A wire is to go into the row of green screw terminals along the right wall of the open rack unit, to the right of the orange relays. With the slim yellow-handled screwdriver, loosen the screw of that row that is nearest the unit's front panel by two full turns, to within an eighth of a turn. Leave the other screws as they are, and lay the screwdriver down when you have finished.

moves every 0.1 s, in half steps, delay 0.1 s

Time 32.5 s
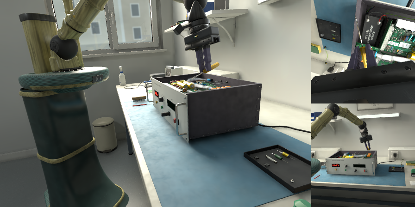C516 R537519405507598482443519580015e467426440

R460500460502578506500
R460500460503578505500e514518500
R460500460503580505500e513522491
R460500460505580504500e509522479
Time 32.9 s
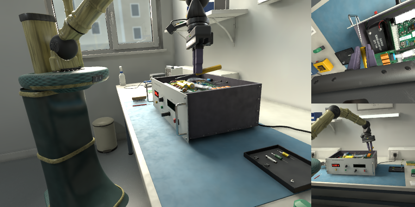C516 R528518396493598484498516599015e470429441

R460500457505580504500
R461500459507578503500
R462500463506576501500
R466498465506576501500
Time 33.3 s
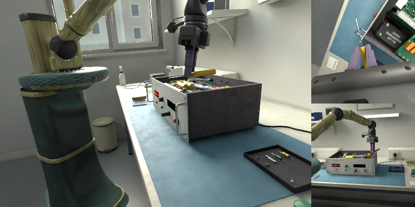C516 R521519388484599494549513586015e471434435

R466500465507578500500
R469500466506578498500
R470498467506578498500
R471498469505580497500
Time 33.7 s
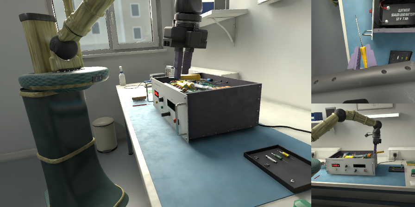C516 R513518379486599509592509537015e469436428

R474500470504580495500
R475500471504578495500
R476502473504578495500
R479508473503576493500
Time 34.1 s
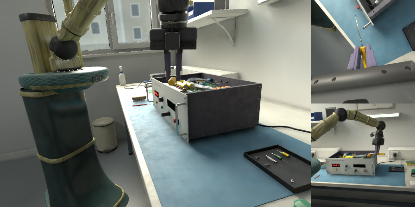C516 R507519372498598518597506478015e465435422

R478522472503576493500
R479538471501578494500e498500497
R480552472499578496500e504506499
R482560474498576494500e506510498
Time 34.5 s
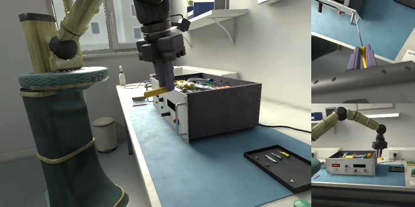C516 R502525366513598516568503426015e463434420

R483562475498564494500
R485562481499548496500
R492562489499528498500
R497560495500512500500
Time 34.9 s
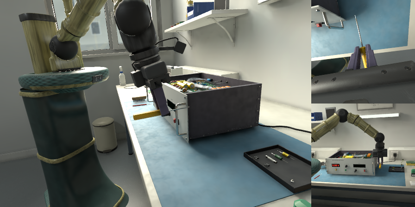C516 R499539361522597507530500405015e464437418

R500560500500504500500
R498562501
R498562501
R501560502
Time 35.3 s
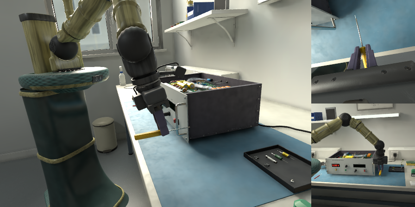C516 R499553361522597507527500404015e466445415

R501560502
R501560502
R500554500
R500544500
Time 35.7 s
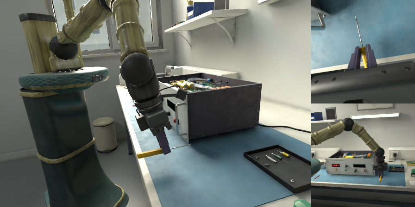C516 R499567361522597507527500404015e468453411

R500530500
R500520500
hold
R498502501
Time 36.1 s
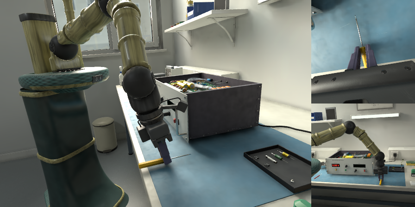C516 R499573361522597506527500404015e468459409

hold
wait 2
R500502500
R500506500
R500508500500502500500
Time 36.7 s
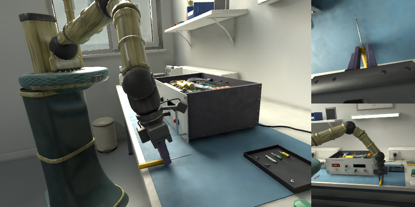C516 R499573361522597506527500404015e468459409

R500508500
R500498500
hold
R500500500
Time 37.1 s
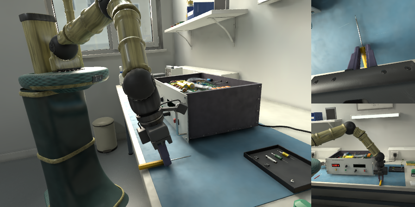C516 R499574361522597506526500404015e468460408

hold
hold
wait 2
R500498500500500500519
hold
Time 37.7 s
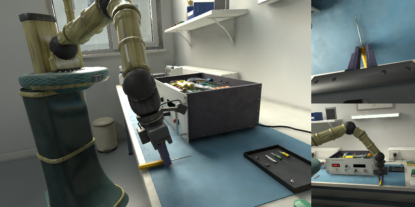C516 R499574361522597506526500403016e468460408

hold
hold
hold
R497498500501500494500
R494498499504500488500
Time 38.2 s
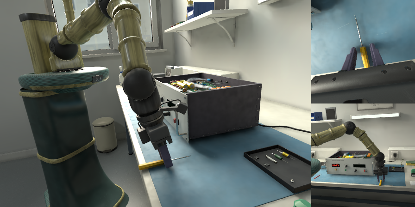C516 R499574361523597506526500404034e468460408

R490494497506500477500
R488492496509500467500
R488490496511500460500
R490490497512500455500
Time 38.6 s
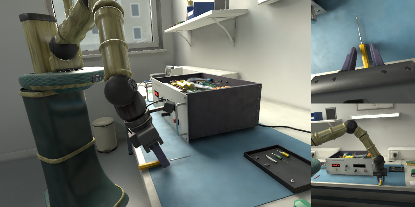C516 R497573361541590511526500403034e459456399

R496490498513500452500
R500492500513500452500
R506494501513500452500
R508496501513500452500
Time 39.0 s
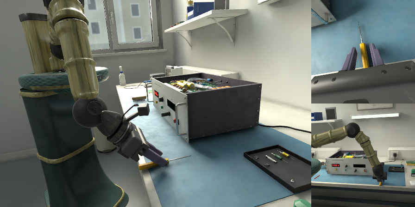C516 R497571361570569519526500403034e440460384

R508496501512500450500
R508496501513500452500e451582468
R507498503513500452500
R507498503511500453500
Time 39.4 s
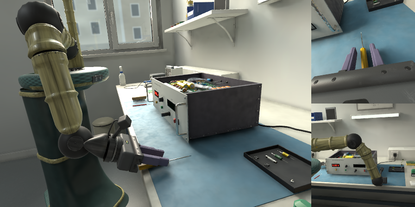C516 R499571361590537525526500404034e427476375

R503498500510500459500
R501498502509500464500
R501500502508500473500
R500500500506500484500
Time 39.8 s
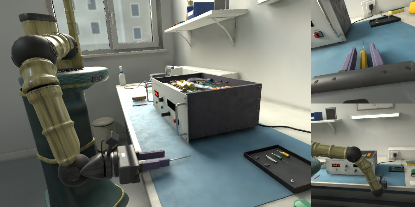C516 R500570361596510526526500404034e420495372

R498500501503500493500
hold
R500500500
hold
hold
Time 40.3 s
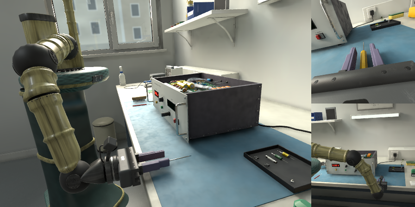C516 R500571361596502526526500404034e418500373

R501504502
R501508502
R500508500
R500506500
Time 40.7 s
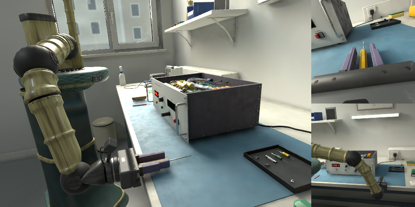C516 R500572362596502526526500404034e418501373

R500508500
R500510500
R500510500
R500500500
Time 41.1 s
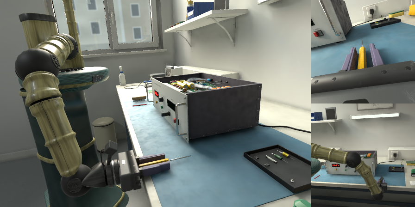C516 R500573361596501526526500404033e419503373

hold
hold
hold
hold
hold
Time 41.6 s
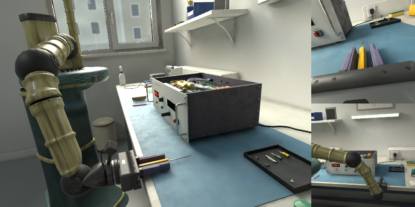C516 R500573361596502526526500404033e419503373

R498498504
R497498507500500500467
hold
hold
hold
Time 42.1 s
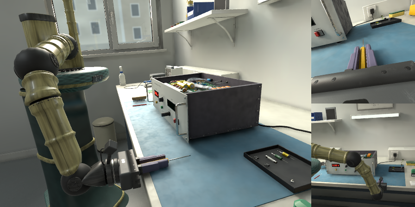C516 R499573362596502526526500404015e418502373

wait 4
R500494500
R500486500
R500468500499500506500
R501448502495500511500
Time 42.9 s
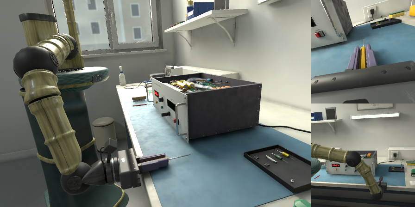C516 R499572362596502526526500404015e418501373

R503426505495498518500
R506412508493498525500
R514406517489496530500
R523404526490494534500e540342543
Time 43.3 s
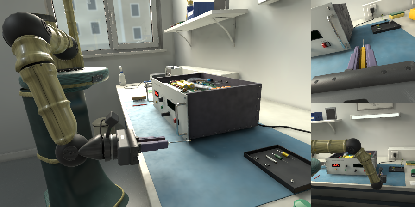C516 R500559363596513526526500404015e419478372

R529404531489492537500
R533406533488492535500
R531406534488492535500
R532404536488490535500
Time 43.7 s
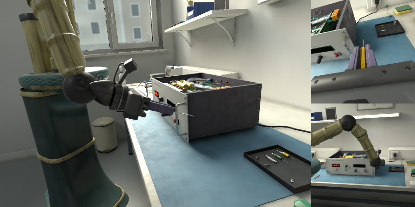C516 R505538368588539528531499405015e428445384

R534406538486490536500
R535414536486490536500
R541428537485484535500
R549446542482478534500
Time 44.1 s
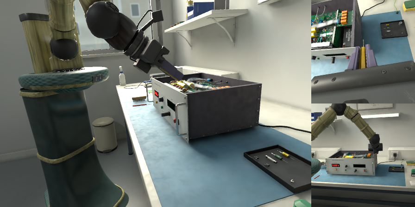C516 R513516377569567528539499408015e437423405

R560466548478470535500
R571482553474462533500
R576494552474458533500
R574500550474458533500
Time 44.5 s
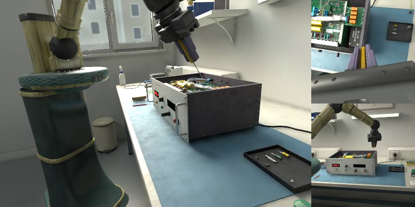C516 R526507387543586528559496420015e451421420

R568502548472456530500
R563504544470454526500
R554508535471458521500
R544512528473462517500
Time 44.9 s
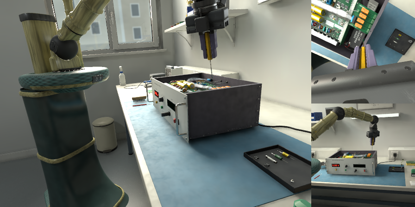C516 R540507397516597520581498441015e469435430

R530514518478470513500
R519516513484478509500
R509514506491488504500
R504508502
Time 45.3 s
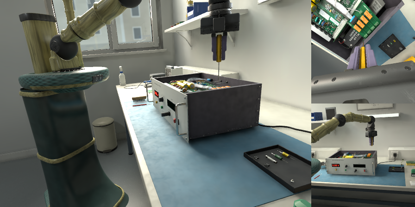C516 R549510403500600502594500466015e478446436

R500502500500498500500
hold
hold
hold
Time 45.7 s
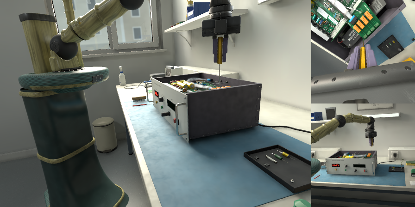C516 R549512403500600500595500469015e479447437

R500506497500496500500
R502516496500492500500
R505518497500494500500
R503514498
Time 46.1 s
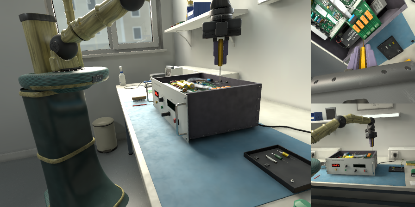C516 R550514402500600500596500472015e479448436

R502508499
R502504499
hold
hold
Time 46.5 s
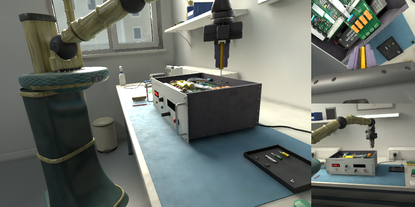C516 R550516402500600500596500472015e480451436

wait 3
R498502501
hold
R498502501
hold
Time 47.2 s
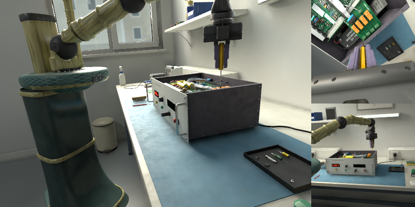C516 R550516402500600500596500472015e480450436

R499500498
R499502498
hold
R500502500
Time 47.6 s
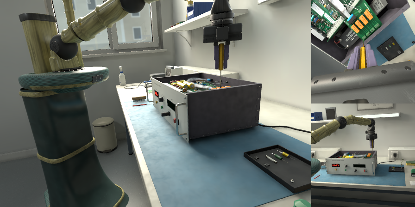C516 R550517402500600500596500472015e480450436

hold
R499502498
hold
R497502500
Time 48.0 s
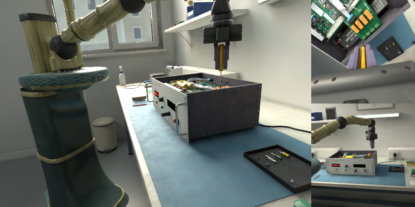C516 R550517402500600500596500472015e480450436

hold
R500502500
hold
R499502498
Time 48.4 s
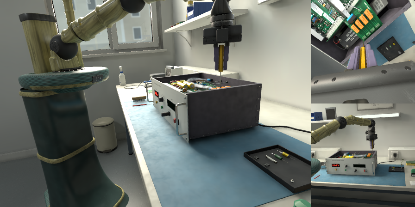C516 R550518402500600500596500472015e480450436

hold
R499502498
hold
R500500500
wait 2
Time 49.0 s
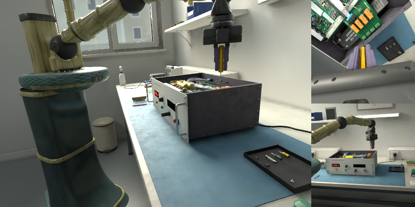C516 R550518401500600500596500472015e480451436

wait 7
R503500500
hold
hold
R500502500
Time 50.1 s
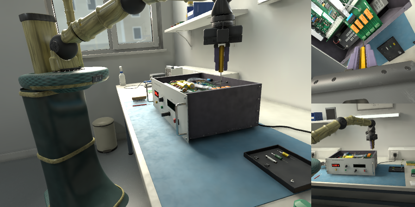C516 R550518401499600500596501472015e480451436

hold
hold
R500504500
hold
hold
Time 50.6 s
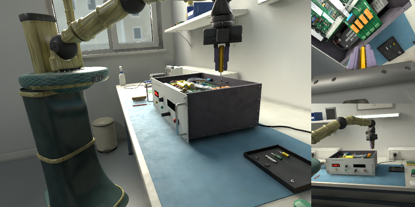C516 R550518401500600500596500472015e480451436

hold
R498504501500496500500
R498504501500478500500
R498504501500456500500
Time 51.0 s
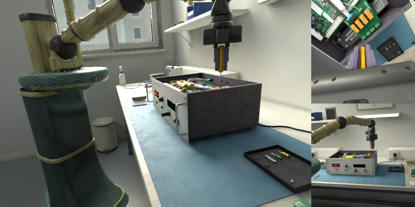C516 R550518402500600500596500474015e480450436

R500504500500432500500
R499504498500412500500
R499504498500402500500
R499504498502400499500
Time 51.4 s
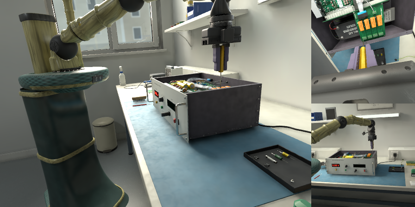C516 R549518402500600500595500530015e479450435

R499502498500400500500
R499502498500400500500
R499502498500400500500
R499502498500400500500
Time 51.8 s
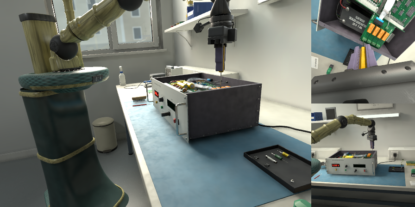C516 R549518401500600500548500587015e478449432

R500502497500400500500
R500502497500402500500
R500502497500402500500
R500502497500404500500
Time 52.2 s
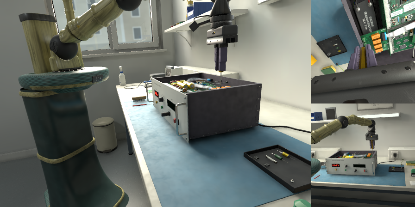C516 R549518401500600500485500599015e477449430

R500502497500420500500
R500502497500444500500
R499502498500470500500
hold
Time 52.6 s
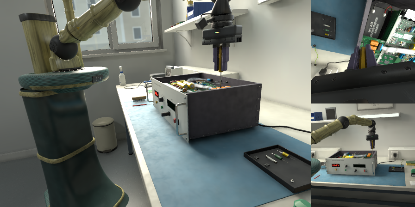C516 R549518401499600500433500574015e476450428

R500502500500498500500
hold
hold
hold
R499504498500496500500
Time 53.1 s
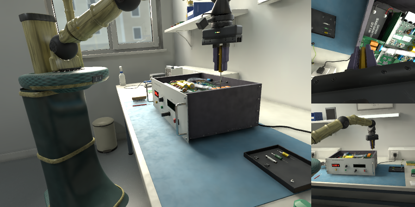C516 R549518401500600500429500571015e476450427

R499504498500480500500
R499504498500458500500
R499504498500430500500
R500504497500410500500
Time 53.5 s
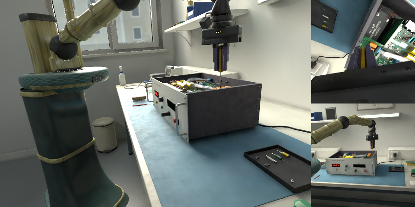C516 R549518401500600500419500558015e476450427

R502504499500402500500
R502502499500402500500
R500502500500400500500
R500502500500400500500
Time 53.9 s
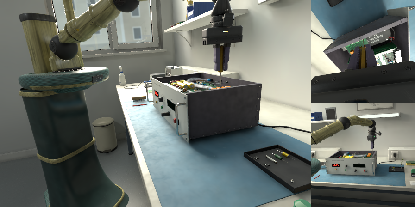C516 R550518401500600500402500482015e476451425

R500502500500400500500
R500502500500404500500
R500502500500422500500
R500502500500444500500
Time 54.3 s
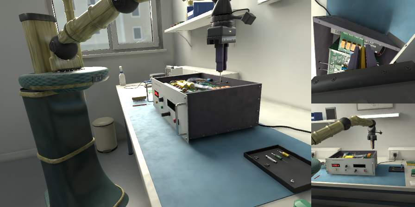C516 R550518401500600500439500421015e475452423

R499502498500468500500
hold
hold
R499500498500510500500
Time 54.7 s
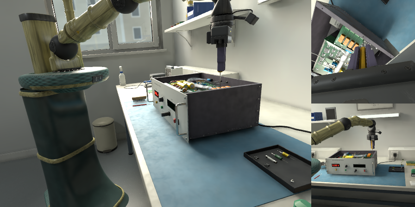C516 R550518401500600500456500410015e475453422

R499496498500518500500
R497492500500514500500
R498490501498508501500
R500492500498522501500
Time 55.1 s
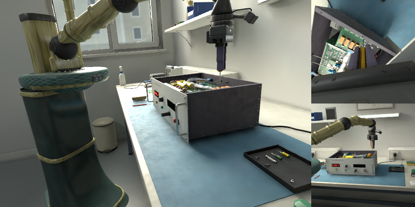C516 R550517401500600500447500415015e475452422

R500496500500546500500
R499500498500574500500
R499498498500596500500
R500498500500604500500
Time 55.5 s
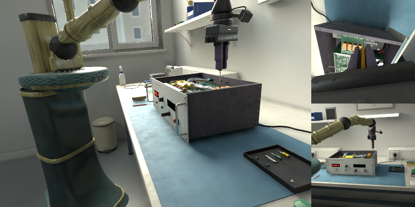C516 R550517401500600500416500445015e475452423

R498498501500604500500
R497500500500604500500
R498500501500606500500
R498498501500606500500
